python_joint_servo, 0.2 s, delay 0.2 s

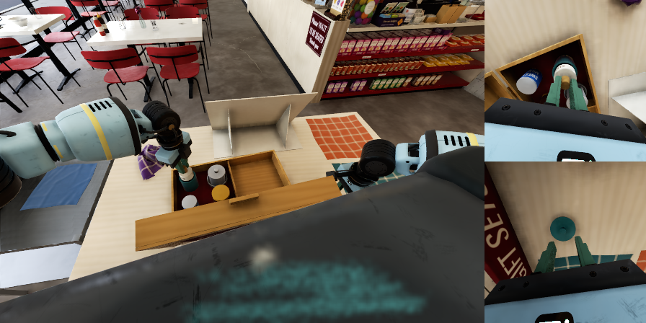R joints 106 88 -127 126 70 -64 -45, 269 -420 79, -1 0 -100, 100 -4 -1, 37. L joints 98 15 -105 77 -90 74 -64, 512 64 132, 1 0 -100, 80 -59 1, 17. Torso joints 503. Base. Head -17 52. Camera 105 -22 622, 59 -18 -78, -30 -96 0
right.servo_j([1.852, 1.544, -2.225, 2.205, 1.218, -1.124, -0.794])
right.gripper.move(0.037)
left.servo_j([1.717, 0.267, -1.827, 1.347, -1.563, 1.293, -1.121])
left.gripper.move(0.017)
torso.move(0.503)
base.move(0.000, 0.000, 0.000)
head.move(-0.301, 0.900)

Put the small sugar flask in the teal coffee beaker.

left.servo_j([1.712, 0.269, -1.830, 1.348, -1.567, 1.288, -1.120])
left.gripper.move(0.000)
base.move(0.000, 0.000, 0.001)
head.move(-0.302, 0.899)
